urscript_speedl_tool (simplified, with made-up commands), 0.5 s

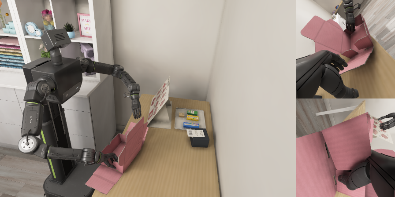R -162 954 846, 63 75 -23, 34 0 94, 0, tips 15 31 103, 18 41 105, 4 41 103, -10 39 102, -23 39 91. L -62 845 1222, 20 98 -10, 0 11 99, 56, tips 12 -5 105, 18 -74 105, 3 -74 105, -10 -74 102, -24 -76 92. Base. Camera 979, 1 50 87, 100 -3 0

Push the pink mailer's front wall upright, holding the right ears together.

right: speedl(in_tool([-0.034, 0.007, 0.033, 0.01, 0.01, 0.00]), a=5)
right: rq_move(253)
right: set_thumb([-0.002, -0.002, 0.002])
right: set_index([0.000, 0.000, 0.000])
right: set_middle([0.000, 0.002, 0.002])
right: set_ring([0.001, -0.002, -0.001])
right: set_little([0.000, 0.000, 0.000])
left: speedl(in_tool([-0.083, -0.028, 0.023, 0.04, 0.02, 0.16]), a=5)
left: rq_move(78)
left: set_thumb([0.000, 0.000, 0.000])
left: set_index([0.000, 0.000, 0.000])
left: set_middle([0.000, 0.000, 0.000])
left: set_ring([0.000, 0.000, 0.000])
left: set_little([0.000, 0.000, 0.000])
set_base([0.000, 0.000, 0.000])
